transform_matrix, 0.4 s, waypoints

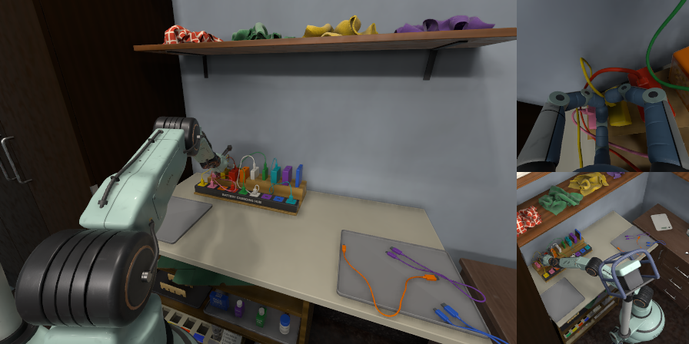R 821 294 102, 85 18 -49, -35 -49 -79, 5, tips 0 -5 132, 14 4 133, -10 4 131. Base. Camera -149 -291 551, 85 35 -40, 38 -93 0
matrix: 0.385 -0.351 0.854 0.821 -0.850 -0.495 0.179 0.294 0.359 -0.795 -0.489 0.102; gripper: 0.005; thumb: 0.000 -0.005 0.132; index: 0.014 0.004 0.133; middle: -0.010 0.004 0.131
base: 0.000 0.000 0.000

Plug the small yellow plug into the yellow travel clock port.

matrix: 0.392 -0.357 0.848 0.820 -0.850 -0.493 0.186 0.296 0.352 -0.793 -0.497 0.094; gripper: 0.001; thumb: 0.000 0.002 0.127; index: 0.002 0.001 0.126; middle: -0.002 0.001 0.126
